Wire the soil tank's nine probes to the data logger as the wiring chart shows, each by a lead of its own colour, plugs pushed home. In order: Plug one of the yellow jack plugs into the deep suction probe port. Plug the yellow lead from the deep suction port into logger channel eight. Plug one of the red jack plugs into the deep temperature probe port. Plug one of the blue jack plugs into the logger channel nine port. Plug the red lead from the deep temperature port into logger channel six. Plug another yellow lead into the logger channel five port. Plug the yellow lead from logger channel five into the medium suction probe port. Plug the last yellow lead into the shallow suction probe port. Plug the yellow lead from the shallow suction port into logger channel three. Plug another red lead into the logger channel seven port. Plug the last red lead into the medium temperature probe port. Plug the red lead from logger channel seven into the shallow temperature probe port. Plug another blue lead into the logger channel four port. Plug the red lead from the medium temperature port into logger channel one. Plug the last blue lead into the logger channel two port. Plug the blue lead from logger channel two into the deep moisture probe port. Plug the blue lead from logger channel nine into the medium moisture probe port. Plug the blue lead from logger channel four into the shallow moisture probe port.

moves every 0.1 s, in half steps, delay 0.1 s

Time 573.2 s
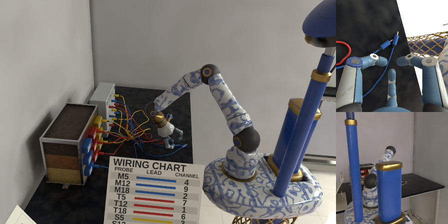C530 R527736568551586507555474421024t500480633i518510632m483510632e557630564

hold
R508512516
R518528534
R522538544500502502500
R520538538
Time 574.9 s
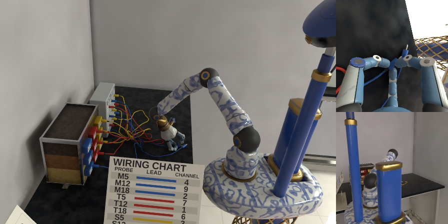C530 R531747577550586506554474420013t500486631i513508630m489509631e558637569

Ri498499501
R502504502
R502488500
R502468498502502500500i499499501e512482496
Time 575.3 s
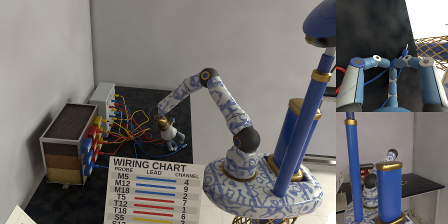C530 R531746577550586506554474420012t500486631i512507631m488508631e558636569

R500452486502510500500i498499500m502497499
R496448472500518500500t500501500i499500500m501498499
R492458462500526498500
R489468454500532500500
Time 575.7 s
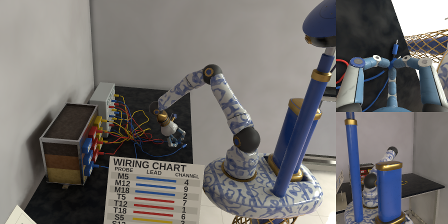C530 R530737573551586502546475415012t500485632i511506631m488508632e560631567

R491472450500536500500t500502500i500499500m503498499
R491472450500536500500t500502499i499499499m503498498
R491472450500536500500t500503499m504498498
R491474448498536500500i498499499m504497497
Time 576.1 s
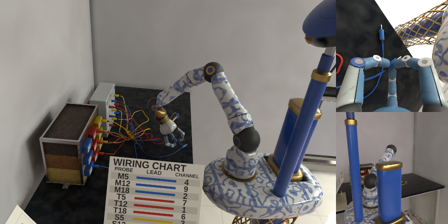C530 R528730561550586488520475405011t500486632i511506630m488508632e561626563

R491472444498536500500
R491472442498534498500t500503498
R493470438498534498500m504496497e510482488
R493472434498534498500e514482488
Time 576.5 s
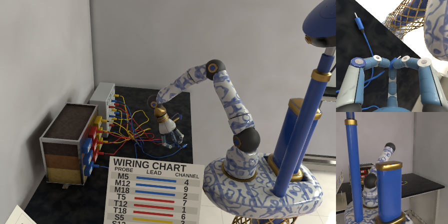C530 R526725550547585477498475403010t500486632i510505630m488508632e562623560

R495472434498532500500
R495472432498530498500
R495474432496528498500
R495474432496528498500
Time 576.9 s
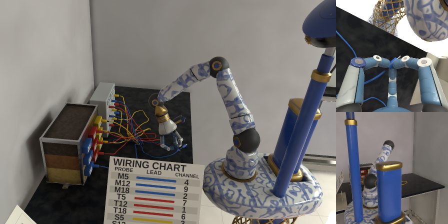C530 R524718533541584465473474407010t500486632i510505630m488508632e564617555

R495472432496528500500i500500501
R495472430496528500500
R495474432496528500500
R495474432496528498500
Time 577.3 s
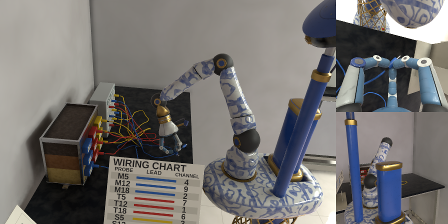C530 R523712520534584457457473414010t500486632i510505630m488508632e567612550

R495472432496530498500
R497472432496528500500
R497478442496524500500
R497482456496518500500e514486486
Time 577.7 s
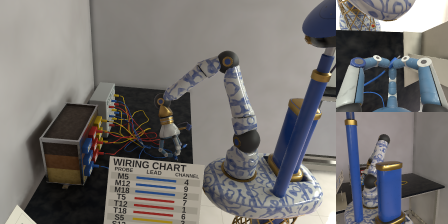C530 R522707506525582449440473425010t500486632i510505630m488508632e570607543

R498490476498510500500m504495496
Rt500502499i501500501
Ri502501501m503496497
hold
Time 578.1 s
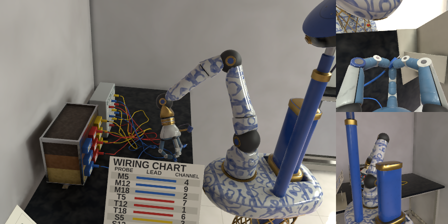C530 R521705501522582447435472430010t500486632i510505631m488508632e572605541

hold
Ri501500501m502497498
R498500500500502500500
R490498500500512502500
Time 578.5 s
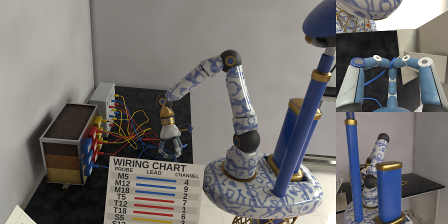C530 R521705501522582447434472430012t500486632i512506632m488508632e572605541

R482496500502524502500
R474494502504534502500
R466494502504540502500
R464494502504542504500
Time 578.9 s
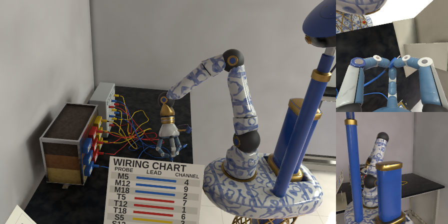C530 R515704502509583445420473446012t500486632i512506632m488508632e574602538

R464494502506542504500
R466494502506542502500
R464494500504544502500i499500499
R464494502504544502500i498500499m503496497
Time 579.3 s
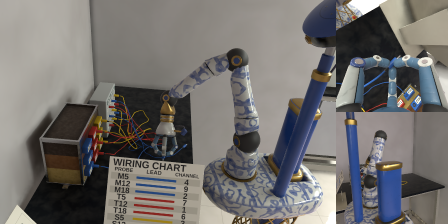C530 R508703502493585448409474469012t500486632i512506632m488508632e576600534

R464494502506542500500i498499499
R462492500506542500500i498499499
R460492500504544502500m504495497
R462494502502544502500
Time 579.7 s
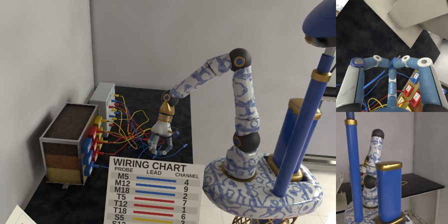C530 R499702503479587456403476499011t500486632i510506631m488508632e577598528

R460494506500544502500
R458494506500544504500
R458494506498542504500
R456494507496542506500
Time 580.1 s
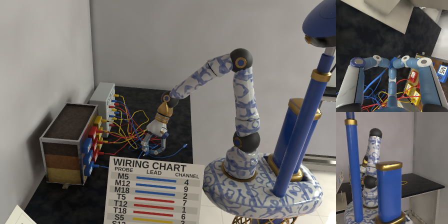C530 R490701505465587465408475530010t500486632i510505631m489508632e577597523

R454494509496544506500
R454494509498544506500
R454492509498542508500
R450494509498542510500
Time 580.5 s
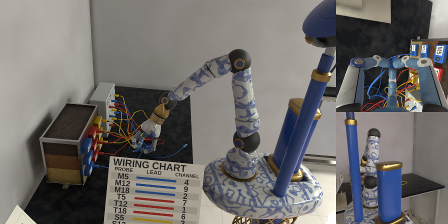C530 R480700507453585476423474558010t500486632i510505630m489508632e575597521

R442496511496544512500
R422500513496546516500
R406508515496544520500i500500501m504495496
R394518513498536522500
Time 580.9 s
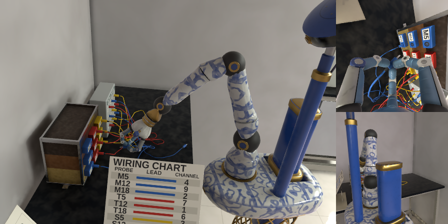C530 R463701511439579493452470582010t500486632i510505631m489508632e565599515

R394532513500528522500
R412550511502518518500
R436560507502510512500
R460558504
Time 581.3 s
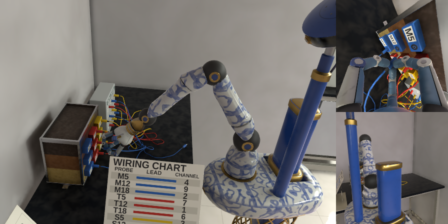C530 R445709514430572503468465588010t500486632i510505631m489508632e551606511

R476548500
R488530500
Ri501500500m503496496
Ri502500501m502496497
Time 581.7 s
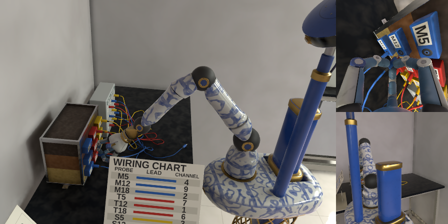C530 R440717514429571504469465588010t500486632i510505631m489508632e542613511

hold
R498500500
R488504502500500498500
R480508502
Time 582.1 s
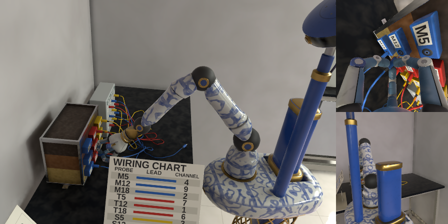C530 R440717514429571504469464588011t500486632i512505632m489508632e541613511

R482510504500502498500
R488508506
R494508506
R494508506
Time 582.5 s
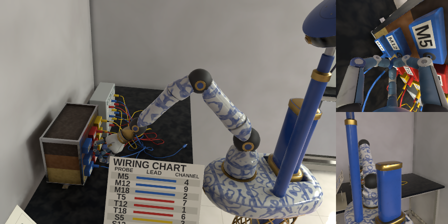C530 R436719516430571504470465589011t500486632i512505632m489508632e538616511

R494502502i499500499
R496496500
R496496498
R496496498t500502499i499501500m502497498
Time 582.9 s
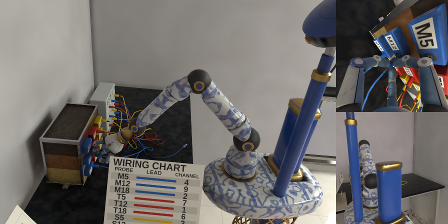C530 R436719516430571504470465589011t500486632i511505631m488508632e538617511

hold
hold
hold
Ri499499499m503497497
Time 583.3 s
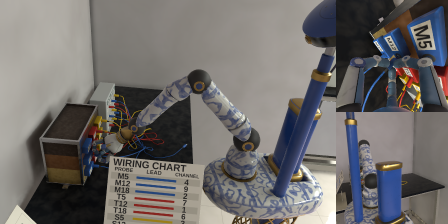C530 R435719516430571504470465589011t500486632i510506631m488507632e538617511

Rt500503499m504497497
R498498500500500502500t500505497i495497497m507495495
R498498500500500506500t500508495i492495494m511493492
R496498500500500508500t500509494i492496494m512492491
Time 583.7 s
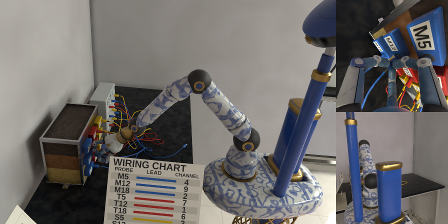C530 R435719516429570505470464589008t500486632i507504628m488508632e538617511

R496498498500498510500i495497497
R494496498502498512500i498499500m511491490
R494496498500500512500t500509494i500500501
R492498498500500512500i500500502
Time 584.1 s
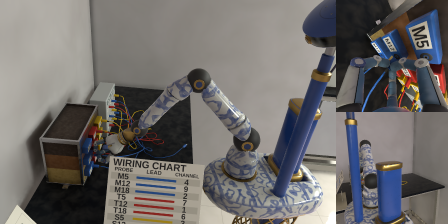C530 R435718516424565505473462588006t500486633i504502626m489508632e538617514

R492498498500500512500
hold
R496498498500500504500
hold
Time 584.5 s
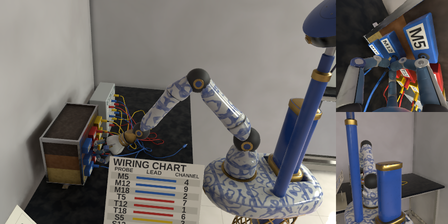C530 R434718516420560505475460588006t500486633i505503627m488508632e537618516

R496500500
Rt500510493i500500502m512490489
Rt500505497i500500501m506495495
R498498500t500500501i499500500m501500500
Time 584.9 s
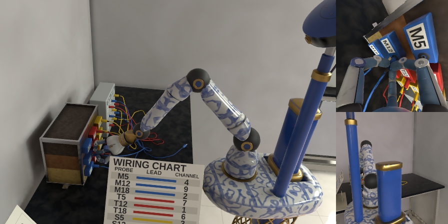C530 R434718516420560505475460588006t500486633i505503627m488508632e537618516

R500498500500498504500t500499500i501500500m499500500
R500502500500498510500t500498500i502501500m498501500
R502506500500500514500t500497500i503502500
R502508500500500516500t500497500i503502500m497502500
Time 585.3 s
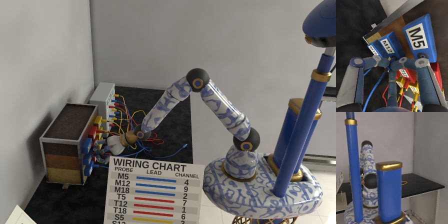C530 R434718516417555505478458588010t500484633i506503627m487509632e537619518

R500506498500500518500t500497500i503502500m498501500
R500506500500500518500i506503502
R502504500500500516500i506504504
R502506498500498516500i506503504m499499500
